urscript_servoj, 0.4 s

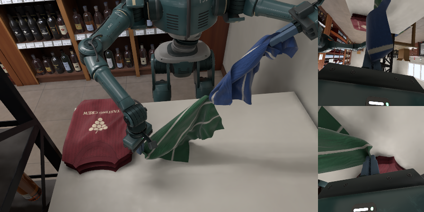R joints 86 32 -105 69 -89 74 -14, 562 -230 896, -1 -4 -100, 78 -62 2, 3. L joints 86 51 -46 83 -53 93 133, 479 197 1290, 2 -82 -57, 100 -2 7, 3. Torso joints 443. Base. Camera 1060 -131 1678, -68 -2 -73, 4 100 -6
servoj([1.4927, 0.5583, -1.8280, 1.1987, -1.5552, 1.3002, -0.2499]) # right
rq_move(249) # right
servoj([1.5045, 0.8821, -0.8100, 1.4438, -0.9321, 1.6207, 2.3220]) # left
rq_move(248) # left
set_torso([0.443])
set_base([0.000, 0.000, 0.0000])

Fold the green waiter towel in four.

servoj([1.4814, 0.5306, -1.8276, 1.1760, -1.5641, 1.2867, -0.3220]) # right
rq_move(255) # right
servoj([1.3570, 1.0026, -0.8019, 1.7364, -0.9604, 1.4457, 2.3336]) # left
rq_move(254) # left
